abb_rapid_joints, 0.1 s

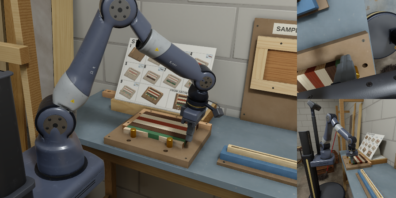R joints 51 36 88 5 62 -143, 345 -324 82, 0 12 -99, -100 0 0, 0. Torso joints 507. Base. Camera -556 -619 601, 83 42 -38, 46 -89 2
MoveAbsJ [51.0,35.8,88.1,5.1,61.6,-143.5], vmax, fine, tool0;
g_MoveTo 0.0;
Set_torso [507.3];
Set_base [0.0,0.0,0.0];

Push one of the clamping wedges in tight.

MoveAbsJ [51.0,36.4,88.2,5.4,61.0,-143.7], vmax, fine, tool0;
Set_base [0.1,0.1,0.0];
